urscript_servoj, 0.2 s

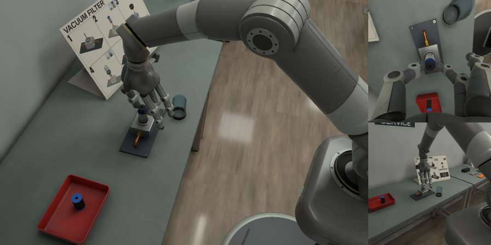R joints -12 46 -18 81 -2 65 155, 701 -1 131, 0 0 -100, -100 6 0, 22, tips 0 -22 176, 30 95 177, 0 23 178, -30 95 176. Torso joints 826. Camera 277 573 936, 26 -57 -78, -88 -48 5
servoj([-0.2037, 0.8075, -0.3139, 1.4167, -0.0340, 1.1301, 2.7136])
rq_move(218)
set_thumb([0.000, -0.022, 0.176])
set_index([0.030, 0.095, 0.177])
set_middle([0.000, 0.023, 0.178])
set_ring([-0.030, 0.095, 0.176])
set_torso([0.826])

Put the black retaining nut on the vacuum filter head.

servoj([-0.1415, 0.7961, -0.2173, 1.4169, -0.1158, 1.1147, 2.3449])
rq_move(206)
set_thumb([0.000, -0.027, 0.176])
set_index([0.030, 0.102, 0.173])
set_middle([0.000, 0.026, 0.178])
set_ring([-0.030, 0.102, 0.172])
